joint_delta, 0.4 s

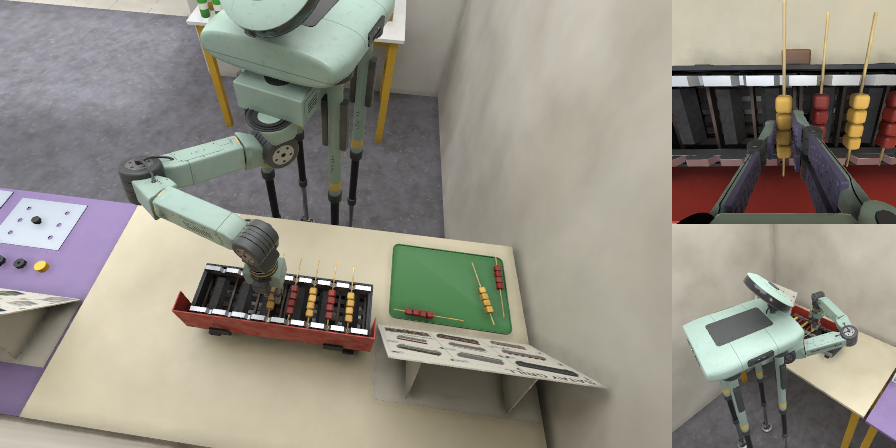R joints 34 102 -76 116 -73 97 -110, 599 187 155, -1 0 -100, -26 96 0, 18. Torso joints 606. Base. Camera 864 457 985, -52 -21 -83, -40 92 2

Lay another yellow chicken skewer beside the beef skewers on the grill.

R504487481510476488492496 B500500500
